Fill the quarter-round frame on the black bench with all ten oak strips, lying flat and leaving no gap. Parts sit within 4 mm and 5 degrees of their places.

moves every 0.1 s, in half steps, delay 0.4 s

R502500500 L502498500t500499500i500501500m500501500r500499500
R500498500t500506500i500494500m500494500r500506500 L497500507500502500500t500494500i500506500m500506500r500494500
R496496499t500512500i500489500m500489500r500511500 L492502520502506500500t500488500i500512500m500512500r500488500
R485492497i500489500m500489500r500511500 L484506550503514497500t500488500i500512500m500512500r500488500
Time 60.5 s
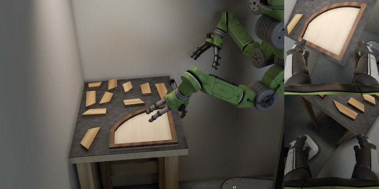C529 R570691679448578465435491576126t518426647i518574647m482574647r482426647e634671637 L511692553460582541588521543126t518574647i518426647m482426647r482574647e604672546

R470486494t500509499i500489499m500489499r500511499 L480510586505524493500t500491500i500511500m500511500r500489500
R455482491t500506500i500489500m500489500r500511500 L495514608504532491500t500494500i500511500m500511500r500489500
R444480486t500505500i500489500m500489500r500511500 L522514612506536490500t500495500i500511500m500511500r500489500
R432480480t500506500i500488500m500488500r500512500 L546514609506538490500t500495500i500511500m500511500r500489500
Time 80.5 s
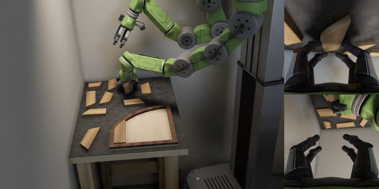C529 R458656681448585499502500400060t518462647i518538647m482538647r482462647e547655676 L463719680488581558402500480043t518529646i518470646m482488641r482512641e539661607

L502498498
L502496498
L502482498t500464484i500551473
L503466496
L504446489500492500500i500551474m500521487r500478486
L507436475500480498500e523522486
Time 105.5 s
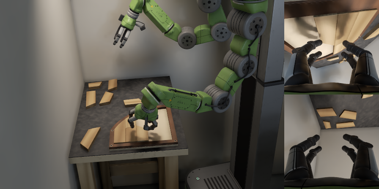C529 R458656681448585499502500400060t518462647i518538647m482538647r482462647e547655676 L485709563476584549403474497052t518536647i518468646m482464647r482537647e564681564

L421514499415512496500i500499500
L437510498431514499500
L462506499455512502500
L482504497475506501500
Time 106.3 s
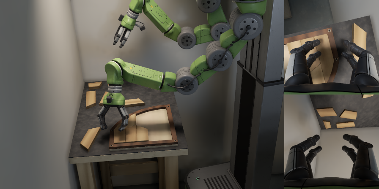C529 R458656681448585499502500400060t518462647i518538647m482538647r482462647e547655676 L453709560489587452403500522060t519538647i518462647m482462647r482538647e536669582

L502498500 B503499500
B512496501
B524492503
B535489505
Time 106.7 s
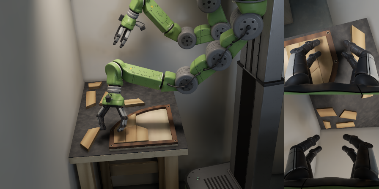C529 R458656681448585499502500400060t518462647i518538647m482538647r482462647e547655676 L453709559488585448403500524060t519538647i518462647m482462647r482538647e536669583

B541487505
B543486505
B539487504
B531490504
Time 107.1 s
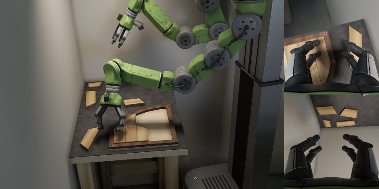C529 R454655681447585499502500400060t518462647i518538647m482538647r482462647e542655676 L449708559487585448403500523060t519538647i518462647m482462647r482538647e531669584

B519494502
B507497501
hold
hold
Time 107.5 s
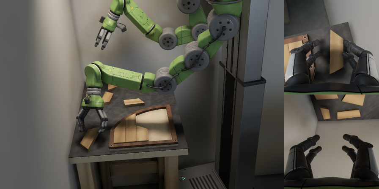C529 R431657681448586498504500400060t518462647i518538647m482538647r482462647e522655677 L429710559489585448402501522060t519538647i518462647m482462647r482538647e513669584

hold
hold
hold
hold
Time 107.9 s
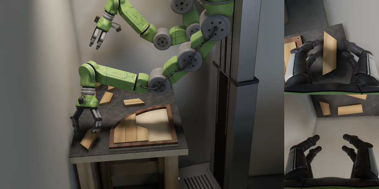C529 R428656681448585498504500400060t518462647i518538647m482538647r482462647e517655678 L425709559489585448402500521060t519538647i518462647m482462647r482538647e509669585

hold
hold
hold
L506508499
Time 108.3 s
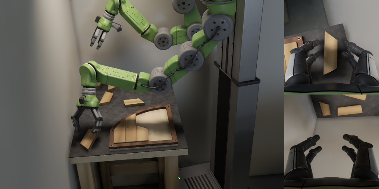C529 R427657680448585497504500400060t518462647i518538647m482538647r482462647e517655678 L425710559489585448402501521060t519538647i518462647m482462647r482538647e508669585

L506520499
L506536499
L506544499t500497500i500503500m500503500r500497500
L506536499500500502500t500491500i500509500m500508500r500492500
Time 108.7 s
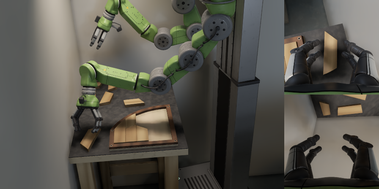C529 R428656681448585497504500400060t518462647i518538647m482538647r482462647e517655678 L425709559489585448402500521060t519538647i518462647m482462647r482538647e508669585

L504520499t500488500i500512500m500512500r500488500
Lt500488500i500512500m500512500r500488500
L502500500t500497499i500505499m500505499r500495499
Lt500489496i500518494m500520494r500479494
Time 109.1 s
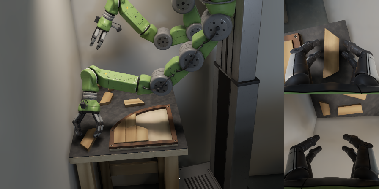C529 R427656681448585497504500400060t518462647i518538647m482538647r482462647e517655678 L426717559489585448402500521059t519537647i518462647m482462647r482538647e510670585

Lt500478490i500532485m500537484r500462484
Lt500470485i500541477m500548475r500452474
Lt500480489i500528483m500547475
Lt500493497i500509496m500541481r500458480
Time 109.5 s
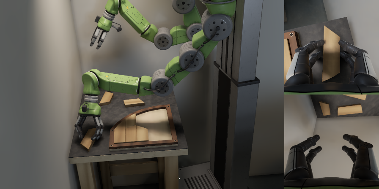C529 R428656681448585497504500400060t518462647i518538647m482538647r482462647e517655678 L426719559488585448402500521035t519525647i518474647m482469647r482531648e511671585

Lt500501500i500500501m500533487r500467487
Lt500507503i500491505m500524493r500477493
Lt500513504i500483507m500514497r500487497
L502496498t500518505i500475508m500503499r500497499
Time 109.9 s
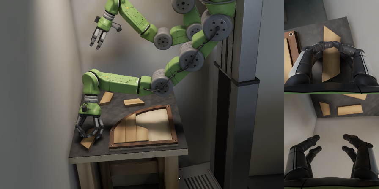C529 R428656681448585497504500400060t518462647i518538647m482538647r482462647e517655678 L426719559488585448402500521000t519508639i518498636m482471646r482529646e511671585

L502484498t500508502i500489503m500512497r500488497
L504470501t499491497i500511495m500527491r500473491
L511448504t499475489i500533482m500543480r500457480
L525436509502498502500t500474487i500535480m500547475r500452475
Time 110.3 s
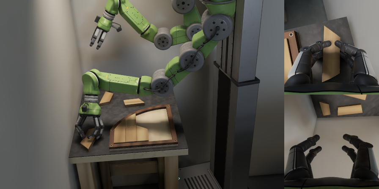C529 R428656681448585497504500400060t518462647i518538647m482538647r482462647e517655678 L426719559488585448402500521014t519518643i518488642m482470646r482530646e511671585

L555452522501492506500t500484492i500522488
L586476537502488509500t500494497i500508497m500542480r500458480
L607492545502486511500t500500501i500499501m500533487r500466487
L616498549502486511500t500507503i500491505m500524493r500476493
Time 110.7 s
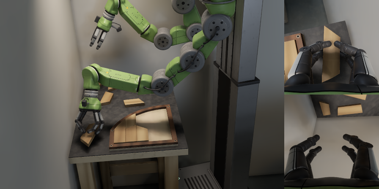C529 R428656681448585497504500400060t518462647i518538647m482538647r482462647e517655678 L428711560488585448402499521000t518509639i518497636m482471646r482530646e511671585

L620500550502486511500t500513504i500482507m500514497r500486497
L618500551502484511500t500518505i500475508m500503499r500496499
L612502548500484510500t500506502i500491503m500514496r500485496
L607504545500486510500t500489496i500515493m500531489r500469489
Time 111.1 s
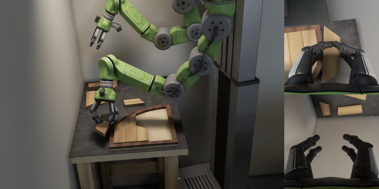C529 R428656681448585497504500400060t518462647i518538647m482538647r482462647e517655678 L446706568485584448401491513000t518510640i518497637m482471646r482530646e524679587

L600508541500486508500t500472487i500537480m500547477r500454477
L592514538500486508500i500533480m500548475r500453475
L566514526t500487493i500517490m500547476r500454476
L534514511500496502500t500495498i500507498m500541482r500459482e525484487
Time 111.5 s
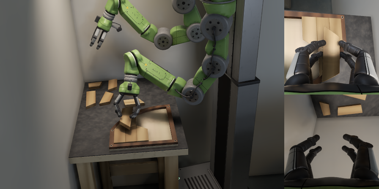C529 R428656681448585497504500400060t518462647i518538647m482538647r482462647e517655678 L471706579482583447402481503029t518524645i518479644m482469646r482530646e545685587

L514510503t500501501i500498502m500532488r500468488
Lt500508503i500490505m500523493r500477493
Lt500514505i500482507m500513497r500487497
Lt500517505i500477507m500505499r500495499
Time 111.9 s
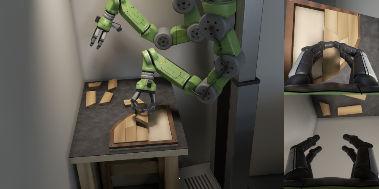C529 R428656681448585497504500400060t518462647i518538647m482538647r482462647e517655678 L487708586481582446403476497000t518508639i518498636m482471646r482529646e560683583

Lt500502501i500497502m500520495r500480495
Lt500483493i500521490m500537485r500463485
Lt500472486i500537479m500548475r500452475
Lt500479489i500529482
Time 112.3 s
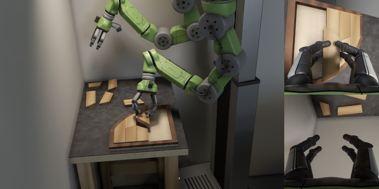C529 R427656680448585498504500400060t518462647i518538647m482538647r482462647e517655678 L488709586482582446403476496016t518519643i518487642m482470646r482530646e562682582

Lt500492496i500512494m500545478r500456478
L500500500500498500500t500499500i500502500m500537485r500464485
L498504498500498498500t500505503i500494504m500528491r500473491
L498512498500498498500t500511504i500485506m500518495r500483495
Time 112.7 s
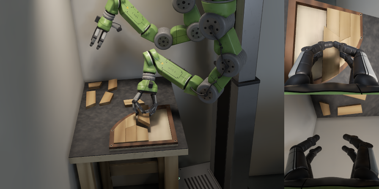C529 R428656681448585498504500400060t518462647i518538647m482538647r482462647e517655678 L488709586482582446403476496000t518508638i518498636m482470646r482529646e562681582

L500520500t500517506i500477508m500507499r500493499
L502524500t500509503i500488504m500514497r500486497
L500520500t500492497i500511495m500530490r500470490
L498514500502500500500t500474487i500534481m500546477r500455477
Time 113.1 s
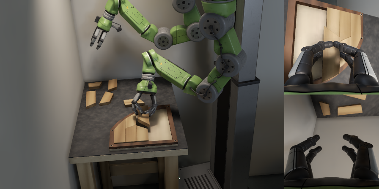C529 R428656681448585498504500400060t518462647i518538647m482538647r482462647e517655678 L487710586483582445403477495000t518511640i518496638m482470646r482529646e561681582

L496506499t500475488i500533481m500548475r500453475
L492500500t500486492i500519487m500546477r500455477
L494498501t500502501i500500501m500531489r500471489
L496500501t500520506i500476509m500507498r500495499
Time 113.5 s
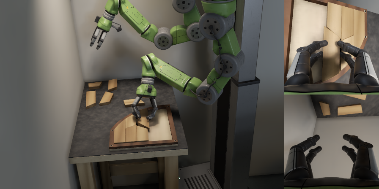C529 R428656681448585498504500400060t518462647i518538647m482538647r482462647e517655678 L487715586484582445403477495013t518517642i518487641m482470646r482529646e561683582

L494500499t500529508i500464511m500495501r500508502
L492500498m500495501r500511502
L490498500m500497500r500513502
L488498499r500517502
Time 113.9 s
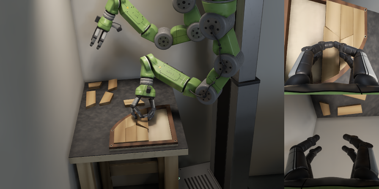C529 R428656681448585498504500400060t518462647i518538647m482538647r482462647e517655678 L486715586484582446403477495000t518510639i518498637m482469646r482528645e560683582

Li500498500r500516502
L498498500m500501500r500502500
Lt500499500m500503500r500497500e500480500
L502498498i500501500m500504500
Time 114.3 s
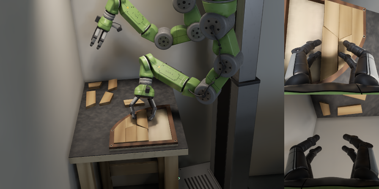C529 R428656681448585498504500400060t518462647i518538647m482538647r482462647e517655678 L484715586484583446403477494057t518537647i518464647m482462647r482533646e559683583

Lm500505500r500497500
Lm500506500
hold
Lm500506500
